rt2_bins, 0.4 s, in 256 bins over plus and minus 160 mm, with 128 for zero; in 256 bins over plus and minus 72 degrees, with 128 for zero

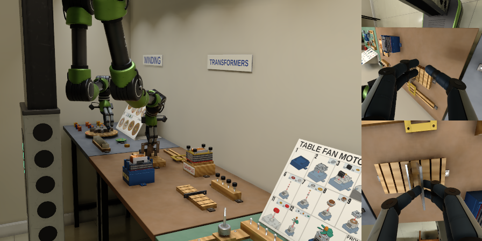R 404 220 927, 0 0 -100, 1 -100 0, 0, tips 0 -7 144, 12 8 146, -12 7 147. L 245 403 992, 0 -64 -76, 0 76 -64, 12, tips 0 16 145, 12 -14 146, -12 -14 146. Base. Camera -216 -1375 1340, 44 88 -17, 90 -44 2

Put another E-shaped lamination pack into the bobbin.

0 159 80 175 119 101 159 255 128 128 129 128 128 128 128 127 128 128 128 128 128 128 128 229 128 128 128 128 128 128 128 128 128 128 128 128
